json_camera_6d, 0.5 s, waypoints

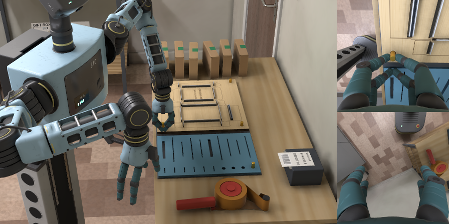R -74 176 1299, 1 82 57, 44 -52 73, 112, tips 19 -66 131, 19 66 131, -19 66 131, -19 -66 131. L -20 55 2039, 1 82 57, 100 -3 2, 7, tips 19 11 131, 19 -12 131, -19 -6 130, -19 6 130. Base. Camera 2056, -2 -82 -57
{"right": {"position": [-0.074, 0.176, 1.299], "rotation": [-0.900, -0.240, 0.364, 0.436, -0.522, 0.733], "gripper": 0.112, "thumb": [0.019, -0.066, 0.131], "index": [0.019, 0.066, 0.131], "middle": [-0.019, 0.066, 0.131], "ring": [-0.019, -0.066, 0.131]}, "left": {"position": [-0.020, 0.055, 2.039], "rotation": [-0.039, -0.574, 0.818, 0.999, -0.034, 0.024], "gripper": 0.007, "thumb": [0.019, 0.011, 0.131], "index": [0.019, -0.012, 0.131], "middle": [-0.019, -0.006, 0.130], "ring": [-0.019, 0.006, 0.130]}, "base": [0.000, 0.000, 0.000]}

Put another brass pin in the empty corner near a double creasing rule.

{"right": {"position": [-0.074, 0.176, 1.299], "rotation": [-0.900, -0.240, 0.364, 0.436, -0.522, 0.733], "gripper": 0.112, "thumb": [0.019, -0.066, 0.131], "index": [0.019, 0.066, 0.131], "middle": [-0.019, 0.066, 0.131], "ring": [-0.019, -0.066, 0.131]}, "left": {"position": [-0.021, 0.059, 2.041], "rotation": [-0.039, -0.574, 0.818, 0.999, -0.034, 0.024], "gripper": 0.000, "thumb": [0.019, 0.002, 0.126], "index": [0.019, 0.004, 0.124], "middle": [-0.019, 0.007, 0.124], "ring": [-0.019, -0.007, 0.124]}, "base": [0.000, 0.000, 0.000]}
